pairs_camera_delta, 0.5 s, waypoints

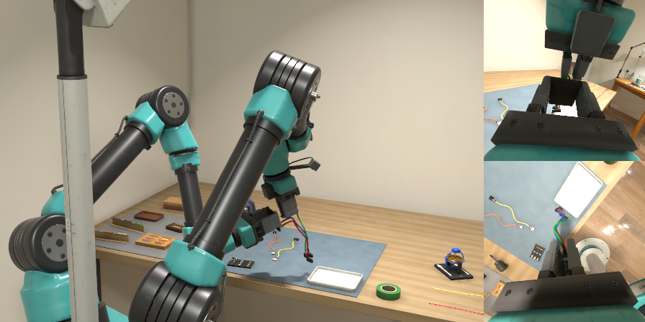R 123 128 1655, 30 88 36, 39 23 -89, 14. L 75 148 1653, 88 -37 28, 38 24 -89, 44. Camera 739, 1 -97 -25

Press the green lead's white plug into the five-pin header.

R: position x=-6 y=+3 z=-2 rotation rx=+0.3 ry=+1.0 rz=-0.4 grip=-13 | L: position x=+0 y=+0 z=+0 rotation rx=+0.0 ry=-0.1 rz=-0.1 grip=-10
